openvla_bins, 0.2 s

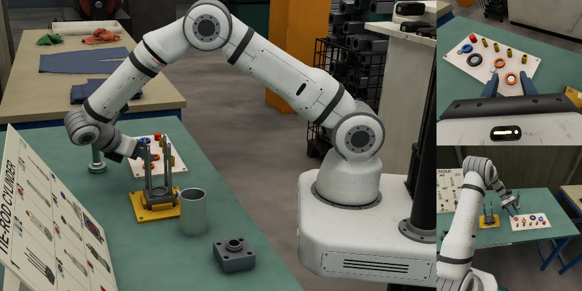R -204 25 1279, 49 31 82, 79 24 -56, 44. Base. Camera 573, 1 -92 -39

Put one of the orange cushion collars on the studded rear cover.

132 133 134 128 128 128 103 128 128 128
